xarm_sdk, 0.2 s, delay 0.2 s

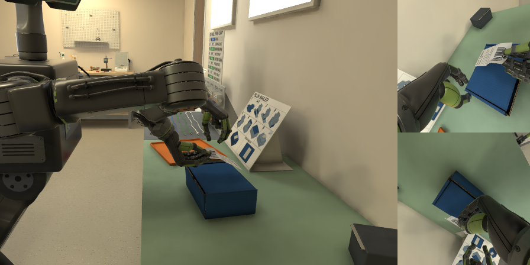R 472 37 157, 99 8 -14, -14 -2 -99, 0, tips 15 41 125, 22 52 125, 4 51 126, -13 47 122, -27 49 109. L 528 169 173, 0 -2 -100, -84 54 -1, 25, tips 15 -27 124, 23 -66 125, 6 -67 125, -10 -41 66, -22 -40 59. Base. Camera 273 -841 473, 19 95 -26, 98 -18 4
right.set_servo_cartesian([472.2, 37.3, 157.2, -98.3, -0.8, -85.5])
right.set_gripper_position(0)
right.move_thumb(15.1, 41.2, 124.5)
right.move_index(21.8, 52.0, 125.3)
right.move_middle(3.7, 51.5, 126.0)
right.move_ring(-12.7, 47.0, 121.9)
right.move_little(-27.2, 49.0, 109.4)
left.set_servo_cartesian([528.1, 169.5, 172.7, -179.6, -0.9, -122.4])
left.set_gripper_position(217)
left.move_thumb(15.1, -27.2, 124.1)
left.move_index(23.2, -66.2, 124.9)
left.move_middle(6.4, -67.2, 124.9)
left.move_ring(-9.6, -40.5, 66.4)
left.move_little(-21.5, -39.5, 59.1)
base.move(0.0, 0.0, 0.0)

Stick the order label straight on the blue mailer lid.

right.set_servo_cartesian([478.5, 36.2, 151.6, -99.3, -0.6, -85.0])
right.move_thumb(15.9, 55.4, 119.9)
right.move_index(20.6, 43.6, 122.0)
right.move_middle(4.5, 44.3, 122.5)
right.move_ring(-12.6, 47.4, 121.9)
right.move_little(-27.9, 49.6, 109.3)
left.set_servo_cartesian([528.2, 168.7, 172.8, -179.6, -0.9, -122.4])
left.set_gripper_position(219)
left.move_thumb(15.3, -27.2, 124.1)
left.move_index(23.2, -66.4, 124.9)
left.move_middle(6.4, -66.8, 124.8)
left.move_ring(-9.6, -40.6, 65.7)
left.move_little(-21.5, -39.6, 58.4)
